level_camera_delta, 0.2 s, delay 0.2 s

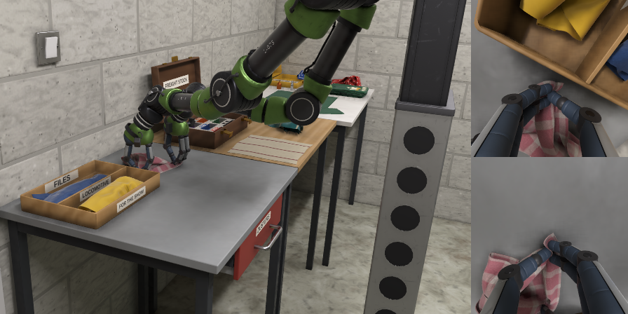R -171 559 1565, 0 100 -1, 84 -1 -54, 0, tips 0 -6 146, 12 6 147, -12 6 147. L -271 560 1450, 1 100 0, -100 1 -3, 0, tips 0 6 145, 12 -4 146, -12 -4 147. Base. Camera 1381, 2 33 94, 100 -5 0

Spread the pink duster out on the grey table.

R506480500500499501500t500517491i500487494m500487494 L506479496500492497500t500485493i500511494m500513493 B500500500
